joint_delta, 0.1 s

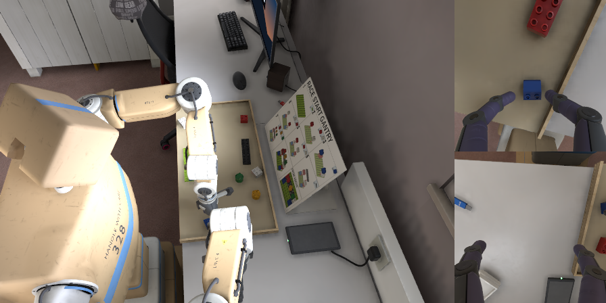R joints 106 12 -98 95 -84 13 82, 390 -124 153, 0 0 -100, 0 100 0, 126, tips 0 -74 146, 0 74 147. L joints 102 4 -115 105 -64 4 -61, 330 94 54, 0 0 -100, 34 -94 0, 43, tips 0 30 146, 0 -30 147. Torso joints 434. Base. Camera 333 -420 1110, 7 59 -80, 99 -12 -1

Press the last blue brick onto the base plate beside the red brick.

L494494496497503494493490t500497499i500504499 B500500500
